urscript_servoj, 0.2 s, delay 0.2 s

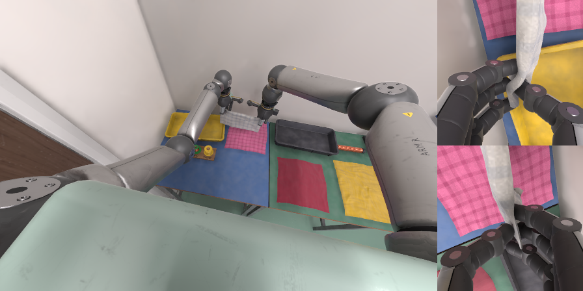R joints 88 10 -109 59 -65 -4 153, 691 -101 168, 23 -4 -97, 95 -20 24, 0, tips 0 -5 143, 23 6 145, 0 13 147, -23 1 144. L joints 43 -6 -7 59 -16 -88 12, 735 107 166, 24 -4 -97, -95 21 -24, 0, tips 0 12 143, 23 1 145, 0 -6 146, -23 5 145. Torso joints 866. Base. Camera 123 12 778, 51 12 -85, 22 -98 0
servoj([1.5291, 0.1768, -1.9092, 1.0350, -1.1340, -0.0782, 2.6713]) # right
rq_move(255) # right
set_thumb([0.000, -0.005, 0.143]) # right
set_index([0.023, 0.006, 0.145]) # right
set_middle([0.000, 0.013, 0.147]) # right
set_ring([-0.023, 0.001, 0.144]) # right
servoj([0.7504, -0.1047, -0.1166, 1.0270, -0.2709, -1.5327, 0.2147]) # left
rq_move(255) # left
set_thumb([0.000, 0.012, 0.143]) # left
set_index([0.023, 0.001, 0.145]) # left
set_middle([0.000, -0.006, 0.146]) # left
set_ring([-0.023, 0.005, 0.145]) # left
set_torso([0.866])
set_base([0.000, 0.000, 0.0000])

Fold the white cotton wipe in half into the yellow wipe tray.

servoj([1.5322, 0.1847, -1.9070, 1.0516, -1.1365, -0.0848, 2.6788]) # right
set_thumb([0.000, 0.000, 0.140]) # right
set_index([0.023, 0.004, 0.144]) # right
set_middle([0.000, 0.006, 0.145]) # right
set_ring([-0.023, 0.002, 0.144]) # right
servoj([0.7432, -0.1061, -0.1155, 1.0424, -0.2731, -1.5401, 0.2156]) # left
set_thumb([0.000, 0.007, 0.141]) # left
set_index([0.023, 0.003, 0.144]) # left
set_middle([0.000, 0.000, 0.144]) # left
set_ring([-0.023, 0.005, 0.144]) # left
set_base([0.048, 0.028, 0.2172])
